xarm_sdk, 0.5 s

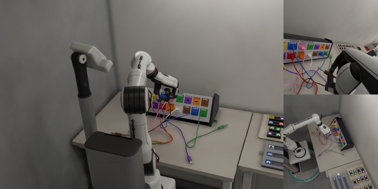R 480 28 226, -4 -1 -100, 65 -76 -2, 0, tips 24 52 155, 26 79 157, 9 62 94, -14 59 84, -31 58 76. Base. Camera -1006 -510 1178, 79 36 -50, 38 -92 -7
arm.set_servo_cartesian([479.9, 28.4, 226.0, -178.9, 2.4, 40.8])
arm.set_gripper_position(0)
arm.move_thumb(24.2, 51.9, 155.2)
arm.move_index(25.9, 78.8, 156.9)
arm.move_middle(9.3, 62.5, 94.2)
arm.move_ring(-14.1, 59.1, 83.7)
arm.move_little(-30.8, 57.9, 75.7)
base.move(0.0, 0.0, 0.0)

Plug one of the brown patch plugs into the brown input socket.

arm.set_servo_cartesian([536.4, -13.4, 158.4, -180.2, 11.8, 10.7])
arm.move_thumb(28.2, 73.0, 144.2)
arm.move_index(30.1, 58.3, 143.5)
arm.move_middle(9.3, 63.0, 93.3)
arm.move_ring(-14.2, 60.4, 82.0)
arm.move_little(-30.3, 57.9, 75.5)
base.move(0.1, 0.1, 0.0)
